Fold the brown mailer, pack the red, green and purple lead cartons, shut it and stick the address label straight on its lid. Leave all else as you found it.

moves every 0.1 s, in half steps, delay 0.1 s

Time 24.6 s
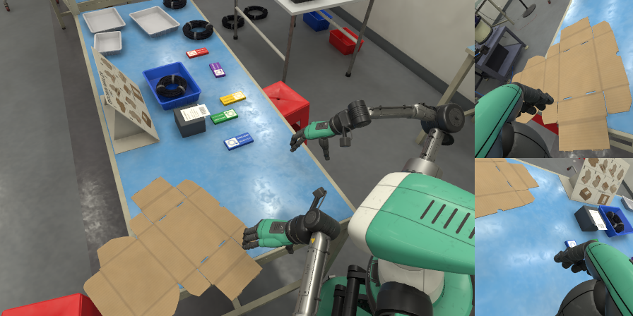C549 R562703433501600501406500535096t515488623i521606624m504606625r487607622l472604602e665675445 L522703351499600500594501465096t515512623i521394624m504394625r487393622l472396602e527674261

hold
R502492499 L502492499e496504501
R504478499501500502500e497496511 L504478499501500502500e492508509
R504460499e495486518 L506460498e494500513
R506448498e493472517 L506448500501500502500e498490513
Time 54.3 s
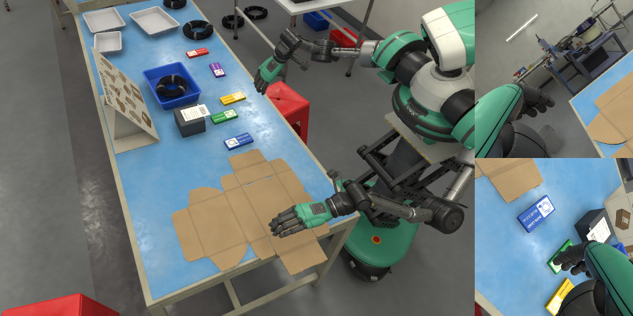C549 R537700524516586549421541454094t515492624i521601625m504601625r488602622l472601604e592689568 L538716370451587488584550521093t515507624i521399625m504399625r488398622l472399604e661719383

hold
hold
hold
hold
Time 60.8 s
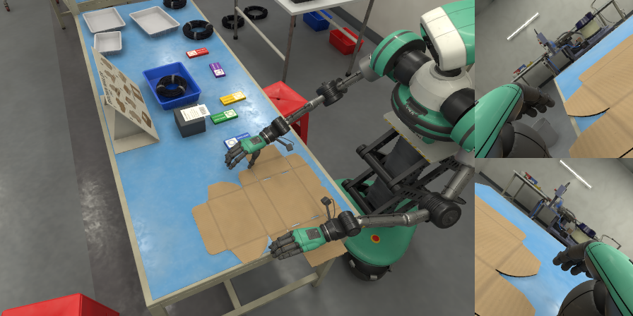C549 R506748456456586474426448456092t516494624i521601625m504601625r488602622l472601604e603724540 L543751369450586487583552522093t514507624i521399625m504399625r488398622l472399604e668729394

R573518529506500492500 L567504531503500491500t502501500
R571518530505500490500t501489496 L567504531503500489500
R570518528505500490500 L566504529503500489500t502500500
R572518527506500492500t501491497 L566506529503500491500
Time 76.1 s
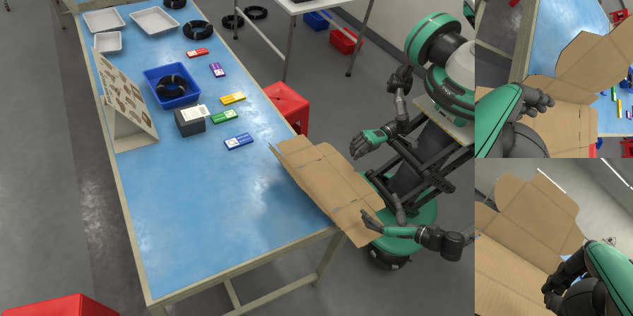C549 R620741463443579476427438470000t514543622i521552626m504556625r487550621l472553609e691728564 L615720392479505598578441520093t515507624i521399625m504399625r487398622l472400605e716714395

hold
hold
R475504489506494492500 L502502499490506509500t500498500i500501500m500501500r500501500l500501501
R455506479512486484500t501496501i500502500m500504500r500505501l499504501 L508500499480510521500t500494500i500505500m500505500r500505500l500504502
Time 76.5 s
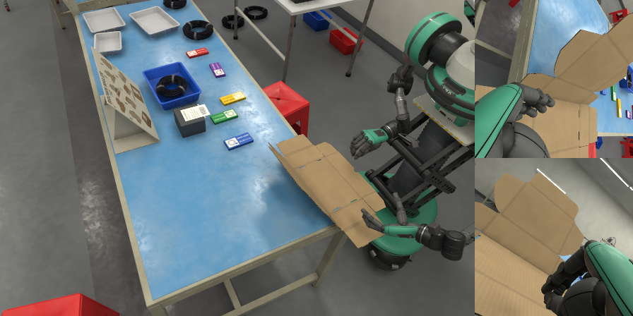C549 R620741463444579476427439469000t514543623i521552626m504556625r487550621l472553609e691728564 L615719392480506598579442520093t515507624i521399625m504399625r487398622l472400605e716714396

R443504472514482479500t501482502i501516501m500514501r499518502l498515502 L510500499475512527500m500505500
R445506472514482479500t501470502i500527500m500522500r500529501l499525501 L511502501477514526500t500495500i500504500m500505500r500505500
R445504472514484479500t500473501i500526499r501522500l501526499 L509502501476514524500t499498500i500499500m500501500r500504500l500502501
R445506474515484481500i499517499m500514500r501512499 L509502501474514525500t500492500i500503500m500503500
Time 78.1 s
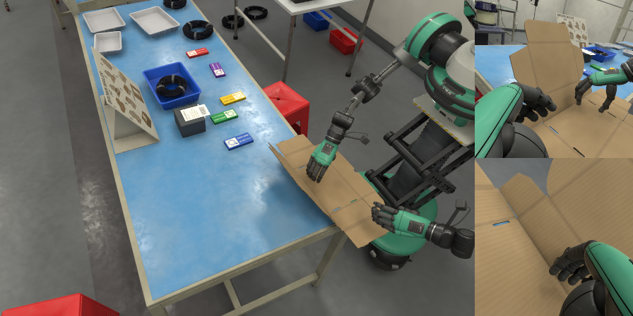C549 R583747446497600497444496417057t515511625i521583626m504582626r488584621l473586609e641717538 L625723392489561578598521497077t515499624i521407626m504406625r488406622l472405607e721716397

R499498509502470499500 L513502502477512526500
R499498509502470499500 L513502502476512524500
R499496509502470499500 L514502504476512524500
R499498509501470497500 L514504504476514524500
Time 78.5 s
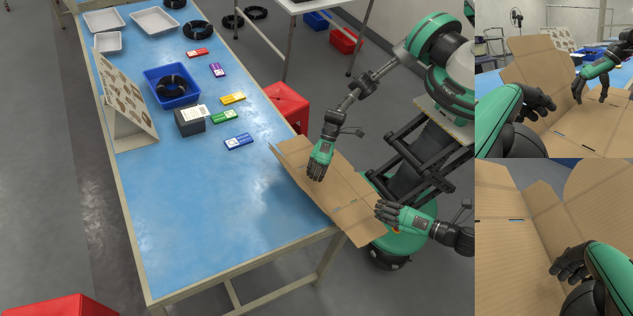C549 R582746447498600498461497408057t515511625i521583626m504582626r488584621l473586609e637714540 L627724392484570569592536485077t515499624i521407626m504406625r488406622l472405607e723717399

R499498509499470498500 L513504502477514526500
R499500509500472500500 L513504502477514526500
R499498509502472499500 L513502502474514525500
R499498509502470499500 L514502504474514525500
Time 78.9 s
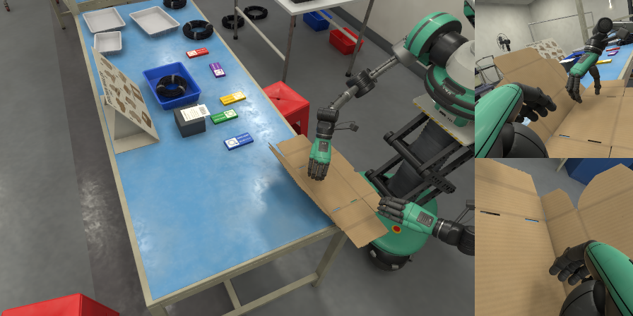C549 R582746449499600498484498401057t515511625i521583626m504582626r488584621l473586609e634712540 L630725392475578557580550467077t515499624i521407626m504406625r488406622l472405607e726719400

R499498509502470499500 L514504504476512524500
R499498509502470499500 L513504502477512526500
R499498509502470499500 L513504502477514526500
R499498509502472499500 L513504502478514524500
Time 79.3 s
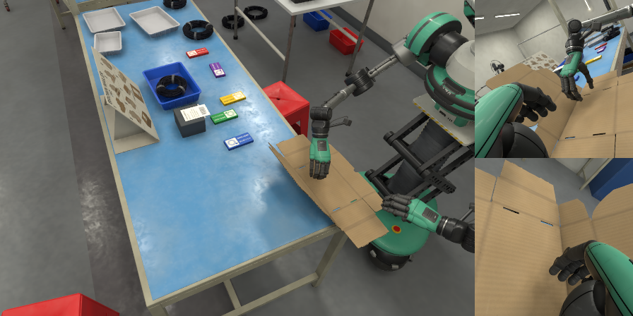C549 R582746451499600500505500400057t515511625i521583626m504582626r488584621l473586609e631709539 L632726392464582545566556451077t515499624i521407626m504406625r488406622l472405607e729720402

R500500506502482499500 L509504501486508515500
R501498502
hold
hold
hold
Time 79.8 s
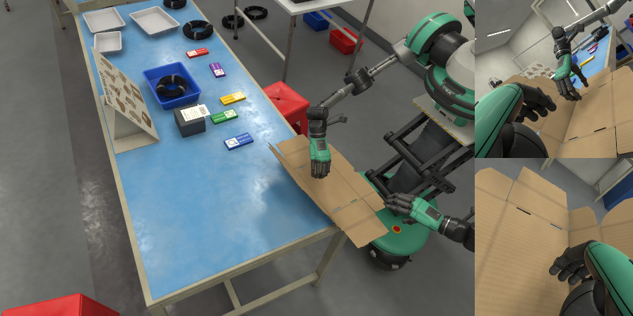C549 R582746452500600501516501401057t515511625i521583626m504582626r488584621l473586609e629706537 L633727392459582540558558443077t515499624i521407626m504406625r488406622l472405607e730720403

hold
hold
L502498499
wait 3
R505530496 L530524526509504508500
R510558491500502500500 L559550552518506517500
R510560492 L575564564524506522500
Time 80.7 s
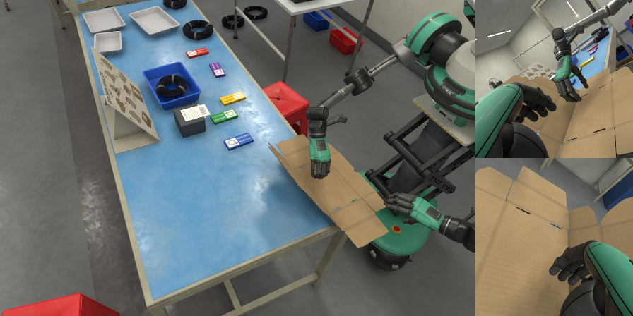C549 R582748452500600500516500401057t515511625i521583626m504582626r488584621l473586609e630707537 L635728394458580543557560443077t515499624i521407626m504406625r488406622l472405607e732721405

R504540499 L575562564524508522500
R501528504m500502500 L571568563523508520500
R501528504i500502500 L562578562521508519500
R501528504501502497500t501500500 L545588555517506513500
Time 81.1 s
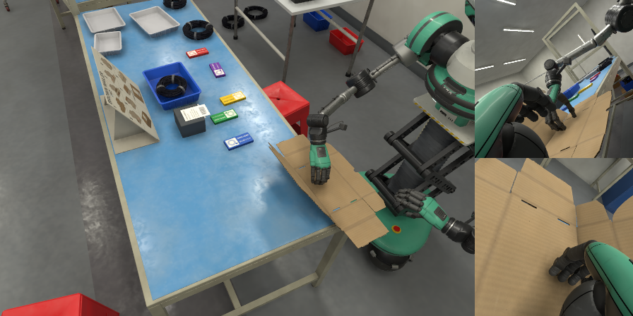C549 R583754451499600499515500401056t514511624i521582626m504581625r488584621l473586609e631708536 L651741408449565557543576452077t515499624i521407626m504406625r488406622l472405607e743727421

R501528504501504497500m500502500 L529598550511506509500
R499528504502506499500i500503500 L510606543508504504500e492504509
R499528504502506499500 L497610535503502501500e484502490
Rt503502501i500504500 L487608532e469504489
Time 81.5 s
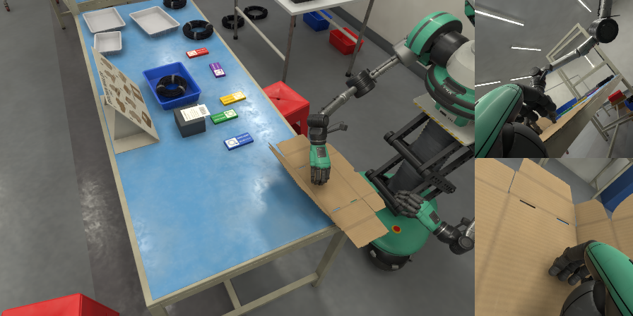C549 R583754450499600499513500401057t513510624i521581625m504583625r488584621l473586609e631709536 L658760419446554564535584458077t515499624i521407626m504407625r488406622l472405607e745728429

R499528504502506499500 L476602535499498498500e456508495
Ri499505500 L449572544499496498500e457506497
R501528504501506497500t504502501m500501501 L424542552497494499500e463506497
R502528506501506497500t505502500 L408516555497492499500e469502495
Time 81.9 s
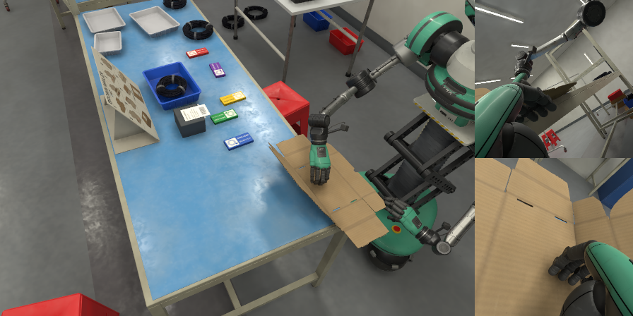C549 R583754450499600500510500400057t513510624i522581625m504583625r488584621l473586609e632709537 L652780427445554564535584460077t515499624i521407626m504407625r488406622l472405607e736729427

R502528506499506498500t506502500i499504500 L410506552499490498500e470502499
Rm499501501 L439500532
R501528504501504497500t507503501
Rt508503501
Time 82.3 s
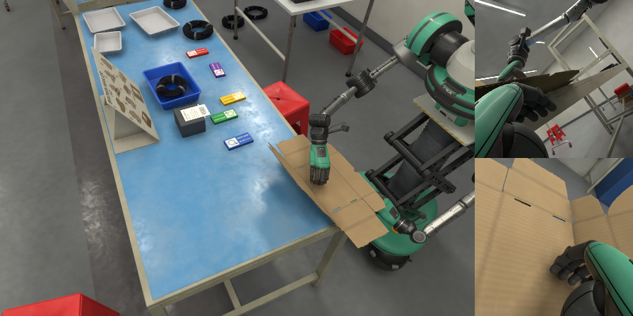C549 R583754450499600499507500400060t512510624i521585625m505584625r488584621l473586609e632710537 L636782437442554561538584461077t515499624i521407626m504407625r488406622l472405607e730730427

R502528506i500500501
Rt507503501 L497500499
R502528506t504507500i500497500m499499500
Rt503511500i500494500m500497500 L496502499
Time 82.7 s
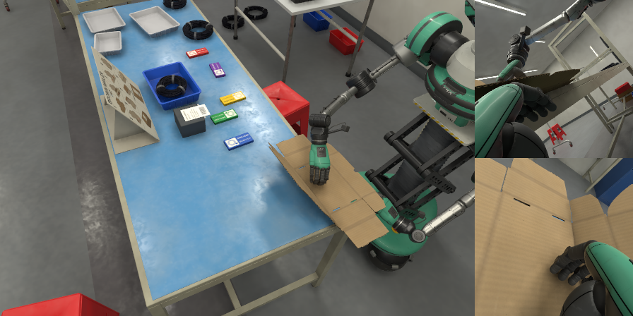C549 R583754450499600500507500400060t512510624i521586626m504583625r488584621l473586609e632710537 L636782437442554561538584461077t515499624i521407626m504407625r488406622l472405607e730730427

Rt503516499i500491500m500496500
Ri500491500m500496500
Rt504515499
Rt503513500i500492500
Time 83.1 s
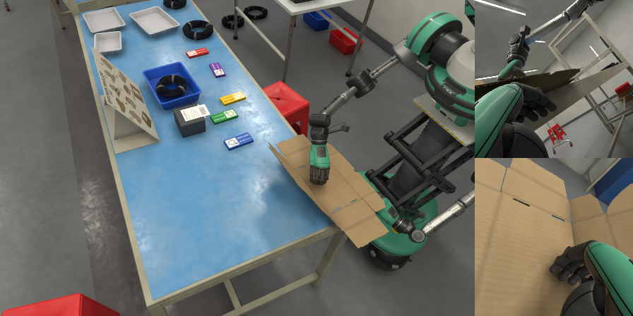C549 R583754450499600500506500400058t512510624i521585626m504582625r488584621l473586609e632710537 L635782437442554561538584461077t515499624i521407626m504407625r488406622l472405607e729730427

Rt503508500i500493500m500501500
Rt503505500i500495500 L495488510500494500500e523500505
Rt503503500i500496500m500502500 L490462533500486500500e557498519
Rt503503500i500497500 L495442544499480498500t500499500r500502500l500502501e578496534
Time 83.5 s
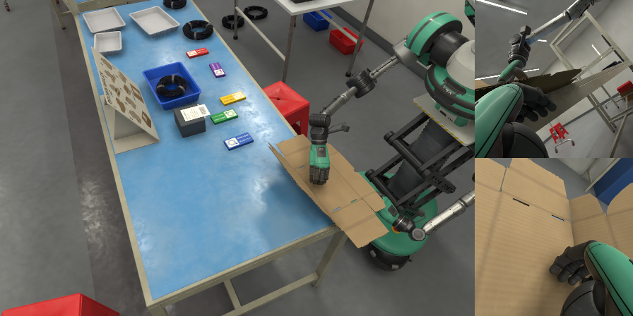C549 R583754450500600500506500400056t512511624i521584625m504581625r488584621l473586609e632710537 L635780438440555559539584462077t515499624i521407626m504407625r488406622l472405607e731730427

Rt503502500 L503434535499476498500t500492500i500503500m500502500e584490534
Ri500498500 L506432519496476495500t500482500i500508500m500504500r500505500l500504502e579484525
Rm500501500 L499428511493478492500t501470497i500516500m500508499e569480513
Rt503502501 L489428504491480486500t501472496i500516499m500511499r500502499l500505501
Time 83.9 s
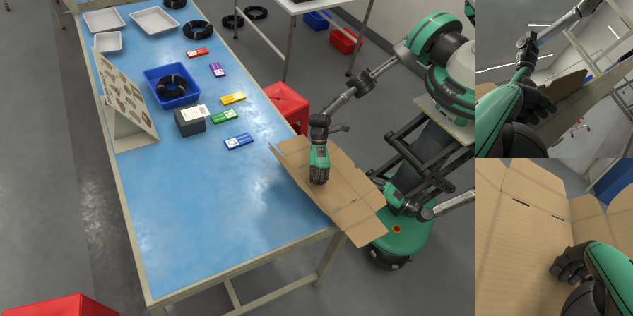C549 R583754450500600499506500400057t512511624i521584625m504581625r488584621l473586609e632710537 L635769444434557549547582466067t515492625i521410626m504409625r487412622l472407608e747728433

Rt503501501 L476432497491480484500t500510500i500499500m500503500l500503501
L470442493491484484500t499519502i500494500m500500501r499501499l500503500
Ri500498500 L470456491490488482500l500499499
L472468490490492482500t500506500i500499500m500501500r500502500l499501499
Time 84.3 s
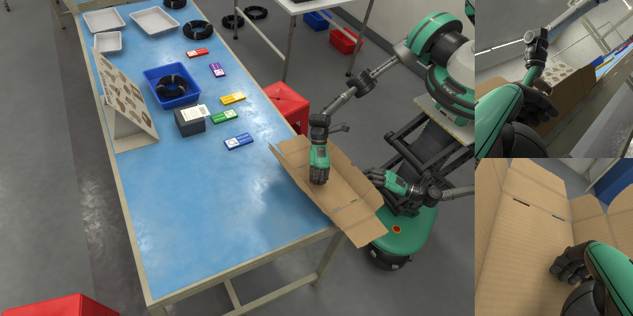C549 R583754450499600500506500400057t512511624i521584625m504582625r488584621l473586609e632709537 L631755444436569535561572468056t515487624i521417626m504416625r488416621l474418610e756724429

L474472492490492482500t500501500i500501500l498497499
L474476492490492482500t500497500l497497499
L474480492492494482500t500492500i500503500m500501500
L474486492492496482500t501485499i500507500m500503500r500502500l497497500
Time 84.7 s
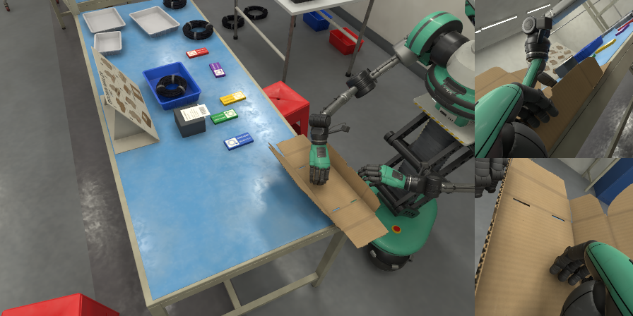C549 R583754450499600500506500400057t512511624i521584625m504582625r488584621l473586609e632709537 L627751442443578526571563467057t515489624i521417626m504417625r488417621l475420610e754722417

L474488490492494482500t501477496i500512499m500507499l498497500
L467492490490494476500t501478495i500513498m500509499r500504500l498500500
L458496486488494468500t499509501i500499500m500502500
L451500484486494464500t499515503i500496501m500502501r500505500l497501500
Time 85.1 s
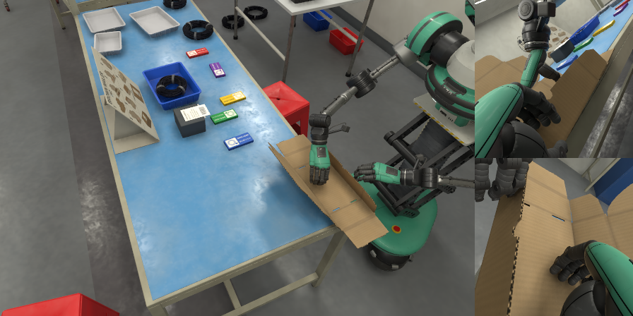C549 R583754450499600500506500400057t512511624i521584625m504582625r488584621l473586609e632709537 L622748439456588518581548467022t516465621i521430624m504425624r488420621l475422609e747725419

L451506486486492464500t499515503m500500501
L463510489491494471500l497499500
Ll497499500
L494506496
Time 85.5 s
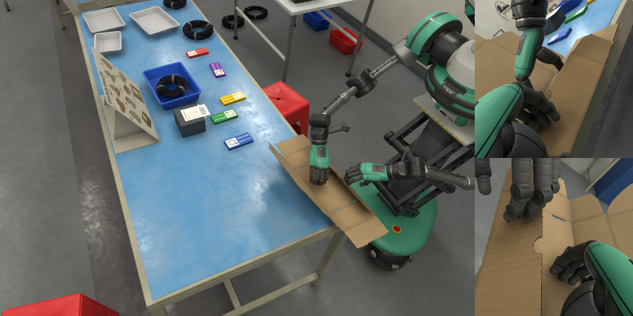C549 R583754450499600500506500400057t512511624i521584625m504582625r488584621l473586609e632709537 L615748437473596509590528468042t515481624i521424626m504425625r488426621l473423609e730728421

Lr499498501l500500499
L502504499501502502500t500497500i500502500m500501500r499499501l501501500
L510502505505502509500t501492499i500504499m500502499l501501500
L517500507507504517500t501487498i500507499m500504499r499501500l500502500
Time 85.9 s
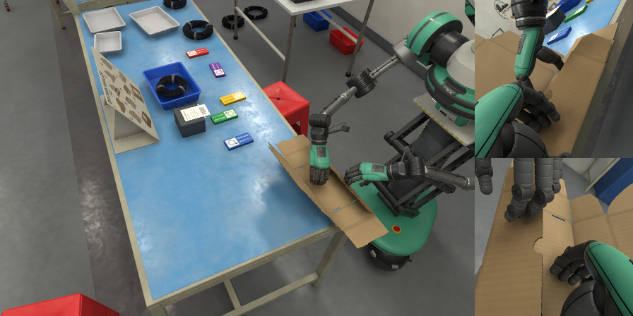C549 R583754450499600500506500400057t512511624i521584625m504582625r488584621l473586609e632709537 L615748437474596509591528468041t515481624i521425626m504425625r488426621l472423609e729728420

L520500508508504518500t501483496i500509498m500505499l500502500
L520504510508506518500t500493499i500504500m500503500r500502500l500501500
L521508512511506520500t499509502i500497501m500500501l500503500
L523510512511506520500t499510502i500496501r500502500l500501500
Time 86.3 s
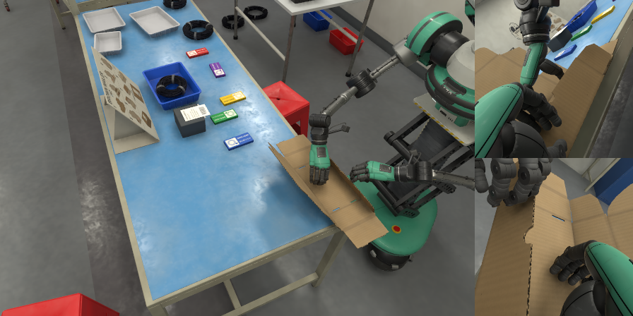C549 R583754450499600500506500400057t512511624i521584625m504582625r488584621l473586609e632709537 L618746439459590515584543467020t516466622i521433624m504430624r487428621l472424609e738727420

L523512512510506518500t500508502i500498501m500501501l501505500
L530516509512506519500t500497500i500504500m500505500r500504500l501501500e548480480
L541520503515508520500t500496500r500504500e556472471
L548524491518504517500t500495500i500506500m500506500r500504500e555470476
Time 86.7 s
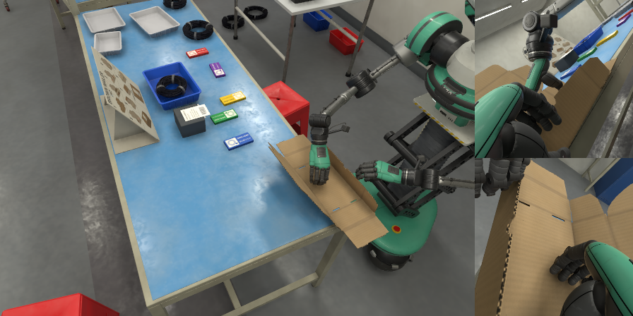C549 R583754450499600500506500400057t512511624i521584625m504582625r488584621l473586609e632709537 L624746442446581523574559467027t515474624i521432625m504432625r487431621l472422609e748724417

L540520474523494505500t500497500i500505500m500505500r500504500l499502500e548476491
L533516464527484493500t500497500i500505500m500505500r500504500e539482504
L521514462529480484500t500497500i500505500m500505500r500504500l498503501e528484497
L513512462529478478500t500497500i500505500m500505500r500504500e519482488
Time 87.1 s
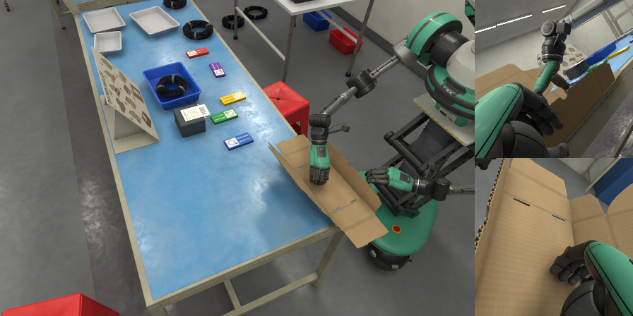C549 R583754450499600500506500400057t512511624i521584625m504582625r488584621l473586609e632710537 L632747438441574532572566480016t515469624i521438625m504438625r488436621l475416608e758719415

L509512461527478474500t500497500i500505500m500505500r500504500l497505502
L509512463527478474500t500497500i500506500m500505500r500504500l496506502
L509512463527478474500t500497500i500506500m500505500r500504500l496505502
L507514464527478474500t500497500i500506500m500505500r499504500l495505502
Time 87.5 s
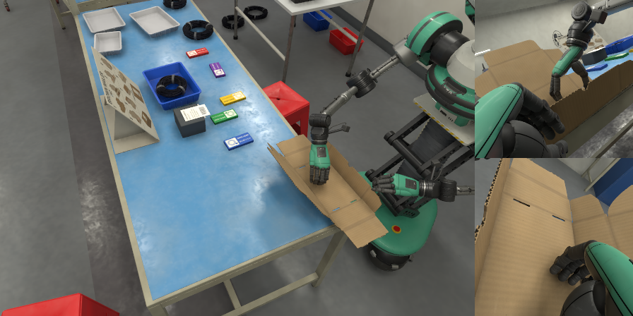C549 R583754450499600500506500400056t512511624i521583625m504582625r488584621l473586609e632709537 L634747431446576536582557502006t515466624i521444626m504444626r488441621l476414608e762716413

L507506464526478475500t500497500m500505500r499503501
L507504464526476477500t500497500r499503501l499502500
L509504463526476477500t500497500r499503501
L508502466526478477500t499496500
